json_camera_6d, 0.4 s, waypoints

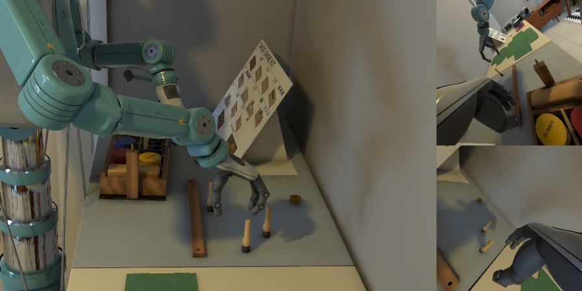R 37 128 1332, -5 91 41, 96 -7 27, 59, tips 15 9 124, 24 83 125, 7 84 125. L -124 -16 1649, -5 92 40, -48 -37 79, 21, tips 15 -29 124, 24 -65 125, 6 -64 125. Base. Camera 800, 5 -91 -41
{"right": {"position": [0.037, 0.128, 1.332], "rotation": [-0.274, -0.411, 0.870, 0.960, -0.068, 0.271], "gripper": 0.059, "thumb": [0.015, 0.009, 0.124], "index": [0.024, 0.083, 0.125], "middle": [0.007, 0.084, 0.125]}, "left": {"position": [-0.124, -0.016, 1.649], "rotation": [-0.875, 0.148, -0.461, -0.481, -0.371, 0.795], "gripper": 0.021, "thumb": [0.015, -0.029, 0.124], "index": [0.024, -0.065, 0.125], "middle": [0.006, -0.064, 0.125]}, "base": [0.000, 0.000, 0.000]}

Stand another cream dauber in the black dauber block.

{"right": {"position": [0.037, 0.128, 1.332], "rotation": [-0.275, -0.413, 0.868, 0.960, -0.069, 0.272], "gripper": 0.059, "thumb": [0.015, 0.009, 0.124], "index": [0.024, 0.083, 0.125], "middle": [0.007, 0.084, 0.125]}, "left": {"position": [-0.024, 0.049, 1.546], "rotation": [-0.825, 0.195, -0.531, -0.563, -0.369, 0.739], "gripper": 0.021, "thumb": [0.015, -0.029, 0.124], "index": [0.024, -0.065, 0.125], "middle": [0.006, -0.065, 0.125]}, "base": [0.000, 0.000, 0.000]}
